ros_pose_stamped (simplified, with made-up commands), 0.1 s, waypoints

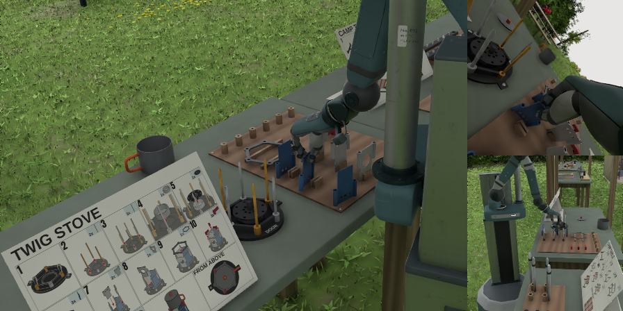R 170 434 82, 17 11 -98, 8 99 12, 0, tips 15 39 124, 21 53 125, 4 53 125. Base. Camera -887 3 737, 75 45 -49, 46 -88 -10
pose: {position: {x: 0.1698, y: 0.4338, z: 0.0817}, orientation: {x: 0.043, y: 0.994, z: 0.059, w: 0.085}}
gripper: {position: 0.0000}
thumb: {thumb_x: 0.0148, thumb_y: 0.0393, thumb_z: 0.1245}
index: {index_x: 0.0208, index_y: 0.0527, index_z: 0.1252}
middle: {middle_x: 0.0042, middle_y: 0.0534, middle_z: 0.1253}
base: {forward: 0.0000, left: 0.0000, turn_left: 0.000}

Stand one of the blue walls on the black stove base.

pose: {position: {x: 0.1812, y: 0.4375, z: 0.1385}, orientation: {x: 0.042, y: 0.994, z: 0.059, w: 0.083}}
thumb: {thumb_x: 0.0167, thumb_y: 0.0499, thumb_z: 0.1205}
index: {index_x: 0.0203, index_y: 0.0478, index_z: 0.1223}
middle: {middle_x: 0.0042, middle_y: 0.0498, middle_z: 0.1230}
